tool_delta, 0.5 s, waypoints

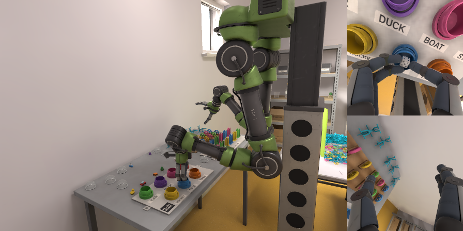R 182 308 1463, -56 43 71, -27 -90 34, 126, tips 0 -75 146, 12 74 147, -12 74 147. L 16 490 889, 0 100 0, 30 0 96, 11, tips 0 16 129, 12 -15 131, -12 -9 130. Base. Camera 532, -1 21 98, 100 6 0

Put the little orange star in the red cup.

R500500500i500500500m500500500 L500500500500500500511t500504500i500495500m500491501 B500500500
